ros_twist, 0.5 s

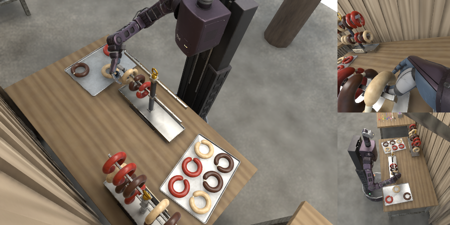R 389 -87 140, -32 74 -59, 95 26 -18, 22, tips 12 15 105, 13 63 105, 5 37 62, -9 34 55, -18 32 50. Base. Camera 693 633 1158, -35 -37 -86, -85 52 12

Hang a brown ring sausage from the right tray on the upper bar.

twist: {linear: {x: 0.051, y: -0.062, z: 0.002}, angular: {x: -0.01, y: -0.01, z: 0.00}}
gripper: {position: 0.022}
thumb: {thumb_x: 0.000, thumb_y: 0.000, thumb_z: 0.000}
index: {index_x: 0.000, index_y: 0.000, index_z: 0.000}
middle: {middle_x: 0.000, middle_y: 0.000, middle_z: 0.000}
ring: {ring_x: 0.000, ring_y: 0.000, ring_z: 0.000}
little: {little_x: 0.000, little_y: 0.000, little_z: 0.000}
cmd_vel: {linear: {x: 0.000, y: 0.000}, angular: {z: 0.000}}
